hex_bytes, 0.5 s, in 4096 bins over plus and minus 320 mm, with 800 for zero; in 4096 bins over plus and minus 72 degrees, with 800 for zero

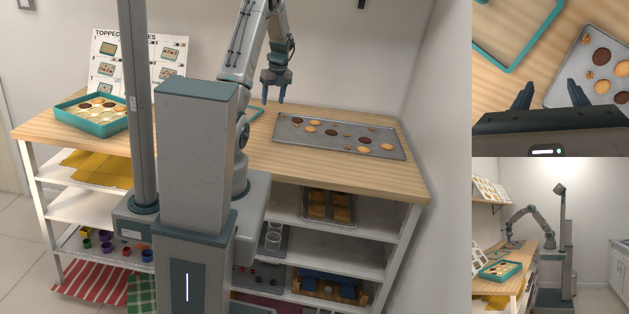R 173 516 1331, -2 100 5, 94 0 34, 60. Base. Camera 630, 3 50 86, 100 -6 0

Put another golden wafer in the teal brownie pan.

6BCAF38D57FF7AF817758800800800
